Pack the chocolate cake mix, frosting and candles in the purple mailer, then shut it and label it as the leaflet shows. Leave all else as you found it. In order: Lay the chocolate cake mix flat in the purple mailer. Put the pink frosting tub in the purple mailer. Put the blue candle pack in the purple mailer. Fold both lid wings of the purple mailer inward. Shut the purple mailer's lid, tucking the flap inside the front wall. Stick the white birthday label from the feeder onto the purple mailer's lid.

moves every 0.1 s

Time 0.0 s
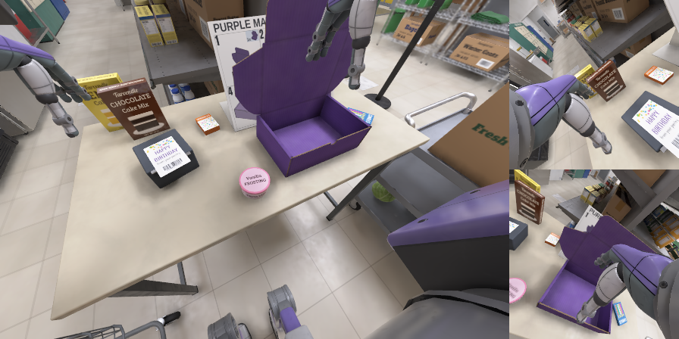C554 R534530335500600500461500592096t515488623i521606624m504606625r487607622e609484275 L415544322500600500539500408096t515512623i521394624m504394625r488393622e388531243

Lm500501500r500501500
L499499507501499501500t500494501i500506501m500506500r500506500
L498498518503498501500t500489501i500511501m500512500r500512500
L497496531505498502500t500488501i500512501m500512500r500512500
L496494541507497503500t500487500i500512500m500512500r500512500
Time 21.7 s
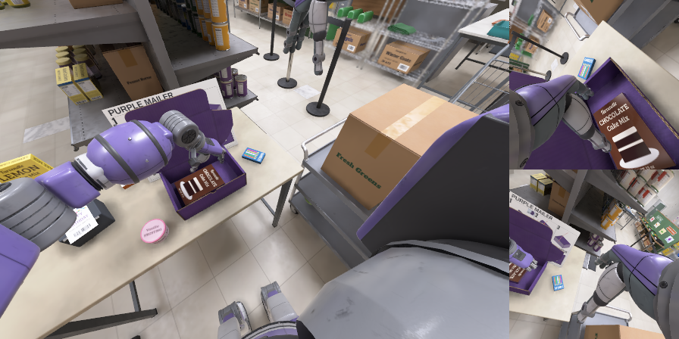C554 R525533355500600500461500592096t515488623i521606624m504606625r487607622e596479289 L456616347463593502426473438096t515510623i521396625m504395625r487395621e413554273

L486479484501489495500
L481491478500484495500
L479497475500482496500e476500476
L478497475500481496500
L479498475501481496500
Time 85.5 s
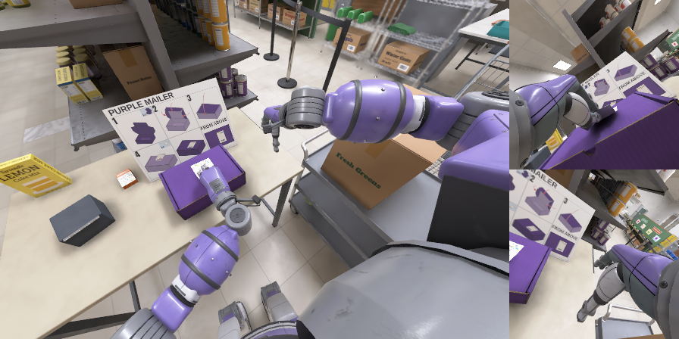C554 R512592359496599513469486594096t515490624i521600626m504604626r488605621e595541309 L460619338455564562538577448000t515461624i521450625m505449623r488454621e450600232

L499503502494500495500t501497499i500502499m500501499
L497499505488500491500t500501500i500499500m500499500r500499500
L496498506485500489500t500501500i500498500m500498500r500498500
L495498506484500489500t500499500i500498501m500500501r500499500
L495498507485500489500t500499500i500497501m500499500
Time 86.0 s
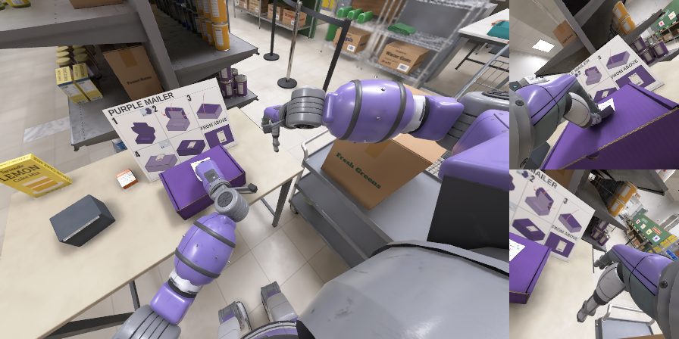C554 R512592359496599513469486594096t515490624i521600626m504604626r488605621e595541309 L458620340467584544550555433000t515463625i521450626m505447624r488453621e451600234

L494499507485500489500t500501500i500496501m500498500r500498500
L495500507486500490500t500508500i500489500m500491501r500488501
L495500507485500489500t500504500i500494500m500497501r500492500e494493522
L495501508485500489500t501508499i500491499m500493501r500492499e487490526
L494502508485500489500t501504499i500497499m500497500r500495500e485487527
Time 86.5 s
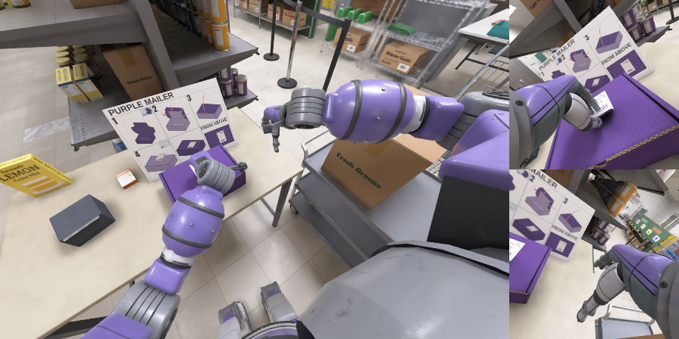C554 R512592359496599513469486594096t515490624i521600626m504604626r488605621e595541309 L457621343486597519558524422016t514470624i521440625m504440625r488443621e450596244

L494504508485500489500t502509499i500492500m500491501r500490500e486486526
L494505507485500489500t502506499i500496500m500494500r500493501e487485526
L494506507484500489500t502510499i500492500m500491500r500490500e491485525
L495505507486500490500t502506500i500495500r500494500e493485523
L497504504491499494500t501509500i500491500m500491500r500491500e496491514
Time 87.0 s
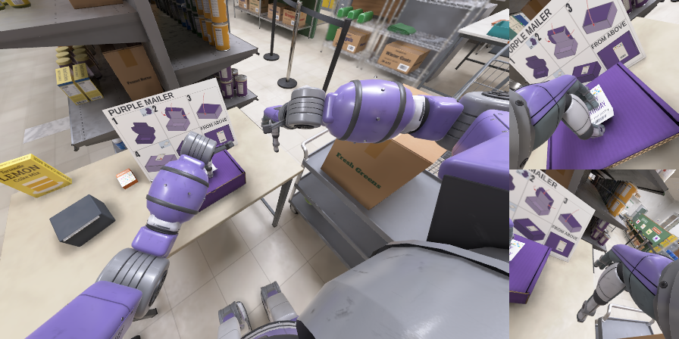C554 R512592359496599513469486594096t515490624i521600626m504604626r488605621e595541309 L455623345505600493559491420040t515484623i521431625m504429625r487430621e444588257

L499502500497499498500
L500502499t501510500i500486501m500490501r500491500
L499501501500500500500t501516500i500479501m499483501r500488500
Lt500516500i500471499m499478500r500484500
Lt499512500i499468496m499473498r500483500
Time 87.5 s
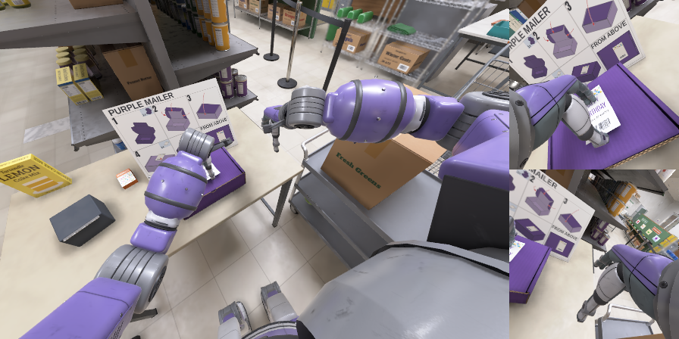C554 R512592359496599513469486594096t515490624i521600626m504604626r488605621e595541309 L455622346506599492559490420078t516501623i521409625m504409625r487411622e444587259

L499504500t499506501i499472495m500475498r500487500
Lt499502501i500487497m500479498
L499504499i501506503
L502504495t500499500i501512504m500491499
L505504491i500511503m500496500
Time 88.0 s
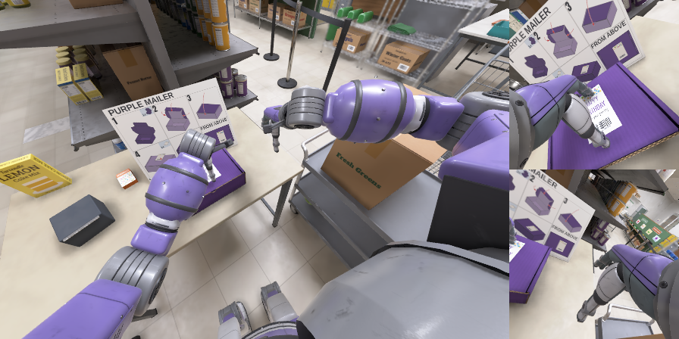C554 R512592359496599513469486594096t515490624i521600626m504604626r488605621e595541309 L456622344506600493559491420096t515505624i521398625m504386622r487401622e444588258

L508504487m500501502
L511503484m500507503
L512503482i500503500m500511503
L513504482i500501500m500514503
L512504482m500515503
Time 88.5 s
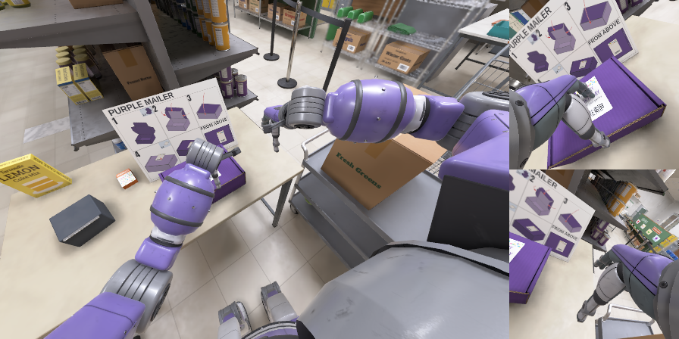C554 R512592359496599513469486594096t515490624i521600626m504604626r488605621e595541309 L461622337505600493559491420093t515504624i521402625m504390624r487401622e446592253

L513504482m500515502
L513505481m500513502
L512505482m500511501
L510504485m500509501
L508504488
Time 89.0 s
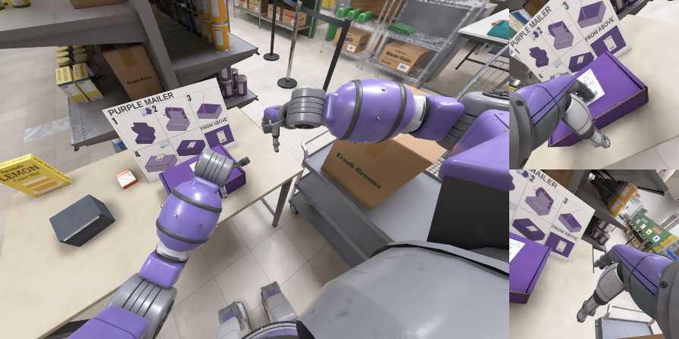C554 R512592359496599513469486594096t515490624i521600626m504604626r488605621e595541309 L467622328505600493559491420088t515505624i521402625m504402625r487401622e448595247

L505504493m500505501
hold
Lm500503501
Lm501502501
L500503498t500502500i500498500m501500501r500499500
L500497498t500506500i500494500m501494502r500494500
L500488498m500493502e497497505
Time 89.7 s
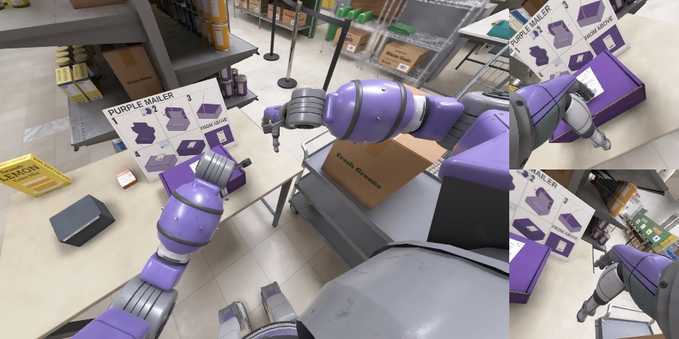C554 R512592358496599513469486594096t515490624i521600626m504604626r488605621e595541309 L468621327506599492559490420096t515509624i521397625m505398627r487397622e449595246

L499477500m500493500
L495473499500500500500m500498499
L485475496501501501500m500500498
L472478493502502502500
L461483491503502502500
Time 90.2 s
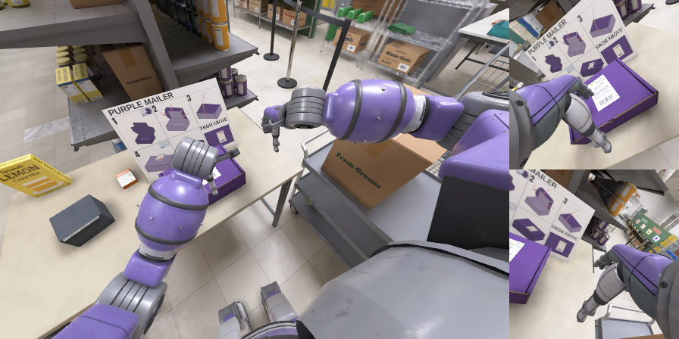C554 R512592359496599513469486594096t515490624i521600626m504604626r488605621e595541309 L459608325504600494558493419096t515511623i521396625m504395625r487395622e444593248

L454487489504503502500e465499484
L451487488504503503500e457496481
L452487488504503503500e461494480
L451486489504503503500e465494478
L452487489504503503500e469493476
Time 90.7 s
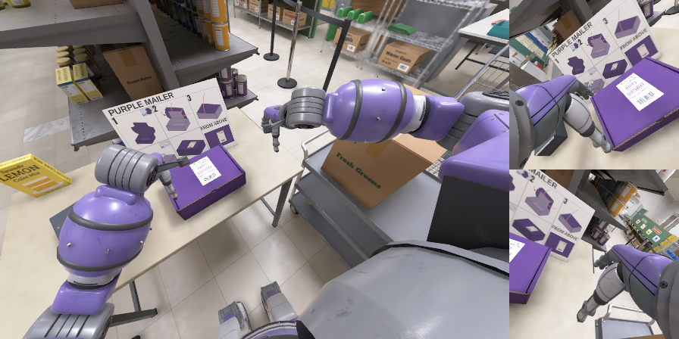C554 R512592359496599513469486594096t515490624i521600626m504604626r488605621e595541309 L433601319499600502553503415096t515511624i521396625m504395625r487395622e424592238

L452487489504503503500e470492474
L452487488504503503500e471490473
L451488488504503502500e472489472
L452487488505503502500
L460489490504502502500
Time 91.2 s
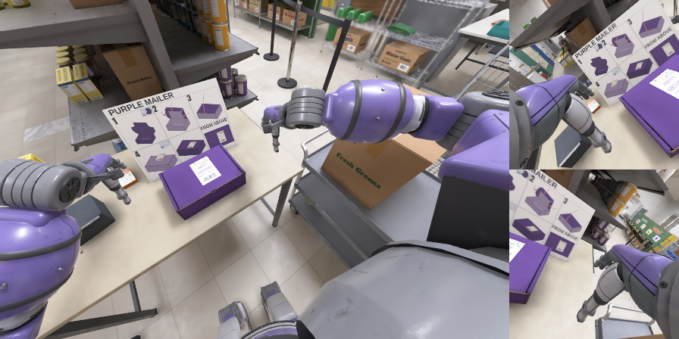C554 R512592359496599513469486594096t515490624i521600626m504604626r488605621e595541309 L409594314495599510548511413096t515511624i521396625m504395625r487395622e409586223

L471492493503501502500
L484496497
hold
hold
hold
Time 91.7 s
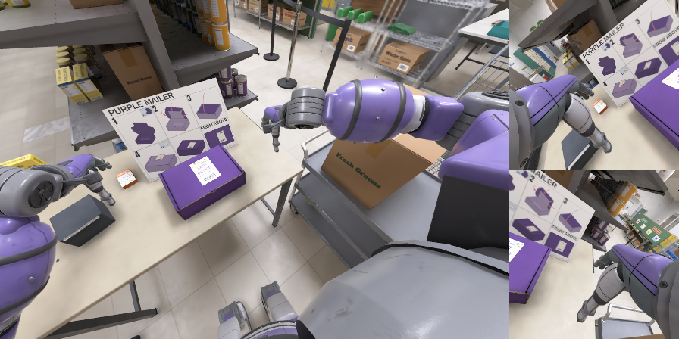C554 R512592359496599513469486594096t515490624i521600626m504604626r488605621e595541309 L401592312493599512547514413096t515511624i521396625m504395625r487395622e405584219

hold
hold
hold
hold
hold
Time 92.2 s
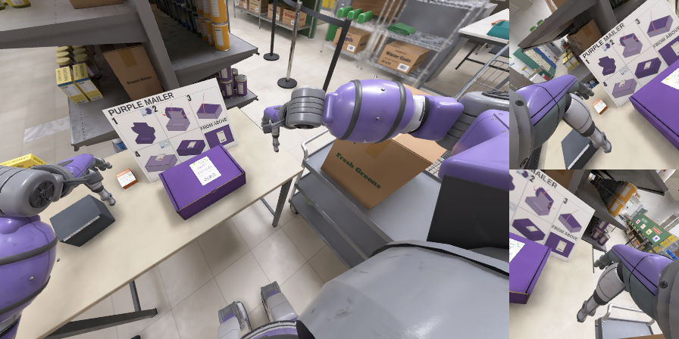C554 R512592359496599513469486594096t515490624i521600626m504604626r488605621e595541309 L401592312493599512547514413096t515511624i521396625m504395625r487395622e405584219

hold
hold
hold
hold
hold
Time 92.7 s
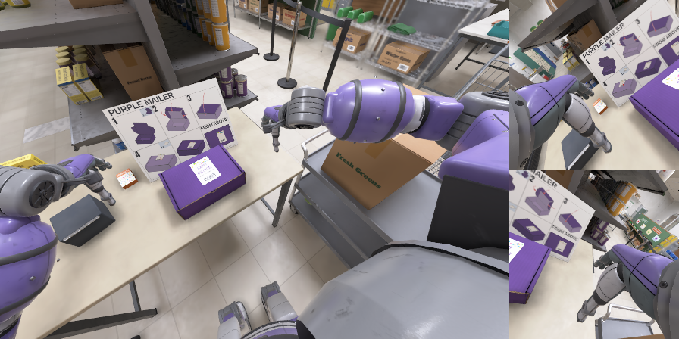C554 R512592359496599513469486594096t515490624i521600626m504604626r488605621e595541309 L401592312493599512547514413096t515511624i521396625m504395625r487395622e405584219

done
